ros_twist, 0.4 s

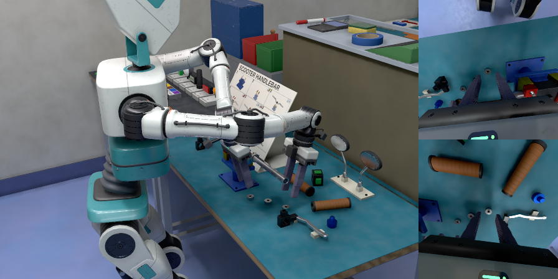R 518 -189 74, -25 -6 -97, 25 -97 0, 43. L 387 -100 82, 24 7 -97, -26 97 0, 43. Base. Camera 40 -1574 930, 14 90 -41, 98 -17 -5

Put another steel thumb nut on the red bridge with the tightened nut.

right_twist: {linear: {x: 0.001, y: -0.001, z: 0.000}, angular: {x: 0.01, y: 0.00, z: 0.01}}
right_gripper: {position: 0.043}
left_twist: {linear: {x: 0.010, y: 0.000, z: -0.017}, angular: {x: 0.00, y: 0.00, z: 0.00}}
left_gripper: {position: 0.043}
cmd_vel: {linear: {x: 0.000, y: 0.000}, angular: {z: 0.000}}
